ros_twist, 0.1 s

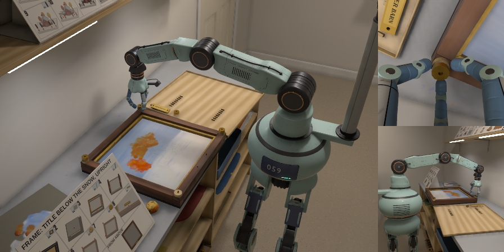R -52 -698 77, 0 2 -100, 100 -9 0, 32, tips 0 -24 146, 21 12 146, -21 12 146. Base. Camera 1312 150 1110, -74 -32 -59, -41 91 1

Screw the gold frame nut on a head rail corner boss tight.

twist: {linear: {x: 0.000, y: 0.000, z: 0.000}, angular: {x: -0.01, y: -0.05, z: 2.15}}
gripper: {position: 0.032}
thumb: {thumb_x: 0.000, thumb_y: 0.000, thumb_z: 0.000}
index: {index_x: 0.000, index_y: 0.000, index_z: 0.000}
middle: {middle_x: 0.000, middle_y: 0.000, middle_z: 0.000}
cmd_vel: {linear: {x: 0.000, y: 0.000}, angular: {z: 0.00}}
